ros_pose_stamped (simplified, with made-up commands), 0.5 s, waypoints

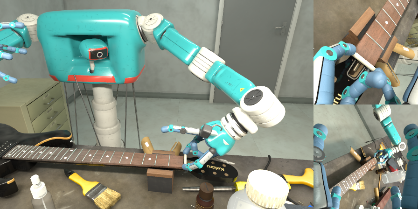R 462 -33 324, -39 86 -33, 90 44 9, 126, tips 0 -73 123, 72 0 123, 0 72 123, -72 0 123. L 537 423 84, 0 -71 -71, -2 -71 71, 66, tips 0 97 106, 28 0 124, 0 17 79, -27 0 123. Camera 967 401 430, -90 -11 -42, -12 99 -1
right_pose: {position: {x: 0.4621, y: -0.0328, z: 0.3244}, orientation: {x: -0.409, y: -0.705, z: -0.339, w: 0.470}}
right_gripper: {position: 0.1261}
right_thumb: {thumb_x: 0.0000, thumb_y: -0.0725, thumb_z: 0.1232}
right_index: {index_x: 0.0724, index_y: 0.0000, index_z: 0.1233}
right_middle: {middle_x: 0.0000, middle_y: 0.0724, middle_z: 0.1233}
right_ring: {ring_x: -0.0724, ring_y: 0.0000, ring_z: 0.1233}
left_pose: {position: {x: 0.5367, y: 0.4228, z: 0.0837}, orientation: {x: 0.923, y: -0.010, z: 0.002, w: 0.384}}
left_gripper: {position: 0.0662}
left_thumb: {thumb_x: 0.0000, thumb_y: 0.0968, thumb_z: 0.1062}
left_index: {index_x: 0.0279, index_y: 0.0000, index_z: 0.1240}
left_middle: {middle_x: 0.0000, middle_y: 0.0172, middle_z: 0.0788}
left_ring: {ring_x: -0.0271, ring_y: 0.0000, ring_z: 0.1232}

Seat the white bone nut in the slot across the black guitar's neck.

right_pose: {position: {x: 0.4618, y: -0.0327, z: 0.3242}, orientation: {x: -0.409, y: -0.705, z: -0.339, w: 0.470}}
left_pose: {position: {x: 0.5365, y: 0.4209, z: 0.0827}, orientation: {x: 0.924, y: -0.010, z: 0.002, w: 0.383}}
left_gripper: {position: 0.0658}
left_thumb: {thumb_x: 0.0000, thumb_y: 0.0979, thumb_z: 0.1051}
left_index: {index_x: 0.0275, index_y: 0.0000, index_z: 0.1236}
left_middle: {middle_x: 0.0000, middle_y: 0.0171, middle_z: 0.0787}
left_ring: {ring_x: -0.0270, ring_y: 0.0000, ring_z: 0.1228}
